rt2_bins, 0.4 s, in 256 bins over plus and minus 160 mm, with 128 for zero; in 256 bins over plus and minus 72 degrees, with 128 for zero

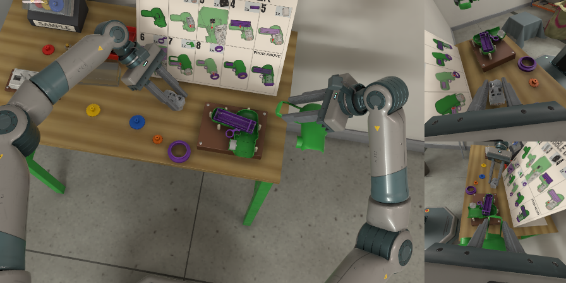R 704 -245 158, 12 63 -77, 98 -19 0, 41. L 730 60 41, -23 -67 -71, -95 33 0, 37. Base. Camera 210 -124 1150, 35 6 -94, 18 -98 1

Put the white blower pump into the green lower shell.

0 128 128 128 128 128 128 193 128 127 145 128 128 128 201 128 128 128
